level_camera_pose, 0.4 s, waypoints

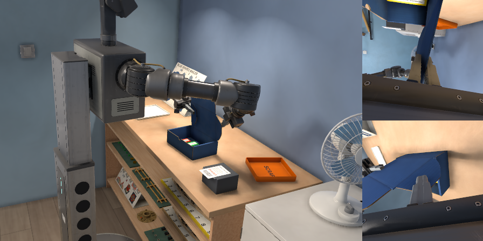R 244 644 1623, -36 74 56, 41 67 -62, 0. L 108 656 1824, 56 26 -79, 83 -13 54, 8. Base. Camera 1629, 2 36 93, 100 -6 0
R561661656464574556541567438000 L527664706556526421583487554008 B500500500

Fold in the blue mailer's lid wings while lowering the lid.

R549663653463574556541567438000 L526664706558525422582479554007
